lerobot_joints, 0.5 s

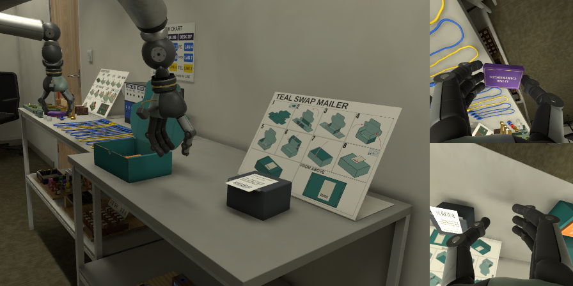R joints 121 51 -126 110 -66 4 36, 549 -300 145, 21 0 -98, -33 94 -7, 40, tips 0 -30 145, 23 28 146, 0 28 146, -23 27 146. L joints 115 65 -122 86 -79 4 79, 536 523 128, 7 10 -99, -86 50 -1, 65, tips 0 45 145, 23 -41 146, 0 -38 147, -23 -38 147. Torso joints 751. Base. Camera 38 -1039 367, 64 74 -22, 76 -65 4
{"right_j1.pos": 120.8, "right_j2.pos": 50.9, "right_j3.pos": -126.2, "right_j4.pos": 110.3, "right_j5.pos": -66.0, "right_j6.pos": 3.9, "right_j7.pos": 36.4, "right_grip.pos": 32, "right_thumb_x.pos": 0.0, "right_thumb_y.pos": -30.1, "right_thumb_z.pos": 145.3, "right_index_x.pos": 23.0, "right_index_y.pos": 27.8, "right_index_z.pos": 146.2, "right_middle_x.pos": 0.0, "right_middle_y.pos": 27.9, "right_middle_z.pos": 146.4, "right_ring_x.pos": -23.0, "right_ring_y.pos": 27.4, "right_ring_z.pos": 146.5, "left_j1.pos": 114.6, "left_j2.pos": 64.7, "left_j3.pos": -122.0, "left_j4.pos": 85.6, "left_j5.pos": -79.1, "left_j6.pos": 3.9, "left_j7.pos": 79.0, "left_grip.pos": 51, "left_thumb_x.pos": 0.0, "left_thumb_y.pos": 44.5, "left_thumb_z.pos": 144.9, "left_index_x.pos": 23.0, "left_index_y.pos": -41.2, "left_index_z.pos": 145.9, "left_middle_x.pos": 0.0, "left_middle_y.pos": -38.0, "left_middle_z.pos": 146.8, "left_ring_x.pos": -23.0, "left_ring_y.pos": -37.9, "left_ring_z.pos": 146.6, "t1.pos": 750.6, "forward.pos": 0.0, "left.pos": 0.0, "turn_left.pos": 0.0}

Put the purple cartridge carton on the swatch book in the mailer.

{"right_j1.pos": 120.9, "right_j2.pos": 51.1, "right_j3.pos": -126.2, "right_j4.pos": 110.5, "right_j5.pos": -66.0, "right_j6.pos": 3.8, "right_j7.pos": 36.4, "right_grip.pos": 32, "right_thumb_x.pos": 0.0, "right_thumb_y.pos": -30.0, "right_thumb_z.pos": 145.4, "right_index_x.pos": 23.0, "right_index_y.pos": 27.2, "right_index_z.pos": 146.5, "right_middle_x.pos": 0.0, "right_middle_y.pos": 28.1, "right_middle_z.pos": 146.3, "right_ring_x.pos": -23.0, "right_ring_y.pos": 27.3, "right_ring_z.pos": 146.9, "left_j1.pos": 114.7, "left_j2.pos": 64.8, "left_j3.pos": -122.0, "left_j4.pos": 85.7, "left_j5.pos": -79.2, "left_j6.pos": 3.8, "left_j7.pos": 79.1, "left_grip.pos": 40, "left_thumb_x.pos": 0.0, "left_thumb_y.pos": 35.6, "left_thumb_z.pos": 144.5, "left_index_x.pos": 23.0, "left_index_y.pos": -41.3, "left_index_z.pos": 145.9, "left_middle_x.pos": 0.0, "left_middle_y.pos": -31.2, "left_middle_z.pos": 146.3, "left_ring_x.pos": -23.0, "left_ring_y.pos": -31.1, "left_ring_z.pos": 146.4, "t1.pos": 750.6, "forward.pos": -3.0, "left.pos": -3.1, "turn_left.pos": 1.2}
